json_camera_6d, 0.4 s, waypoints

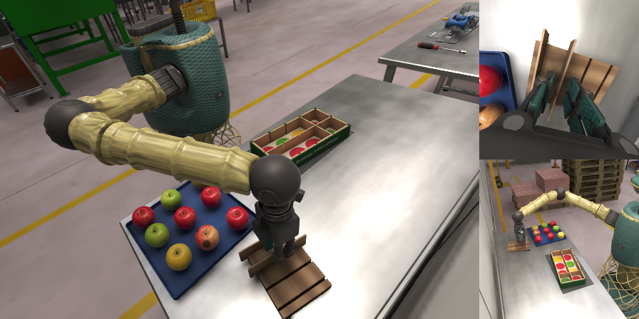R 90 204 555, 14 74 66, 47 54 -70, 27. Camera 599, -14 -73 -67
{"arm": {"position": [0.090, 0.204, 0.555], "rotation": [0.873, -0.406, 0.271, 0.469, 0.542, -0.697], "gripper": 0.027}}

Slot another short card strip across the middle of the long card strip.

{"arm": {"position": [0.091, 0.213, 0.563], "rotation": [0.872, -0.407, 0.271, 0.469, 0.541, -0.698], "gripper": 0.027}}
